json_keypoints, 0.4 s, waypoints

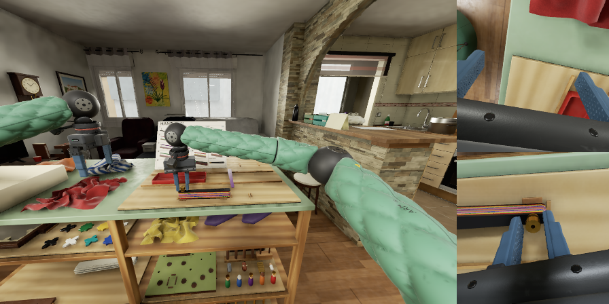R 659 268 64, 0 0 -100, -37 93 0, 25. L 590 546 165, 0 0 -100, 98 21 0, 110. Camera 153 19 371, 95 13 -29, 13 -99 0
{"right": {"points": [659.0, 268.8, 184.4, 667.0, 247.5, 64.4, 650.4, 289.4, 64.4]}, "left": {"points": [590.4, 545.4, 284.6, 654.0, 559.2, 164.7, 527.0, 531.8, 164.6]}}

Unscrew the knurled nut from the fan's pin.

{"right": {"points": [658.6, 269.4, 185.3, 647.8, 249.1, 65.4, 669.8, 288.4, 65.2]}, "left": {"points": [590.4, 545.4, 284.9, 654.0, 559.2, 164.9, 526.9, 531.8, 164.8]}}
